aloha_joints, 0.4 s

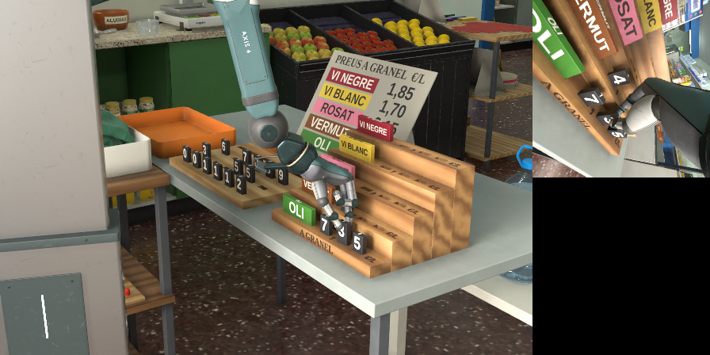R joints 99 59 109 -34 -36, -41 -560 848, -39 -18 -90, 32 -95 5, 1, tips 15 34 125, 16 56 126, 7 44 64. Torso joints 746. Base. Camera -1323 -152 1398, 93 -18 -33, -20 -98 -1
[1.736, 1.024, 1.895, -0.589, -0.634, 0.01, 0.015, 0.034, 0.125, 0.016, 0.056, 0.126, 0.007, 0.044, 0.064, 0.746, 0.000, 0.000, 0.000]

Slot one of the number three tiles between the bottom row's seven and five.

[1.739, 1.048, 1.879, -0.597, -0.636, 0.00, 0.016, 0.043, 0.122, 0.017, 0.049, 0.123, 0.007, 0.044, 0.064, 0.746, 0.000, 0.000, 0.000]
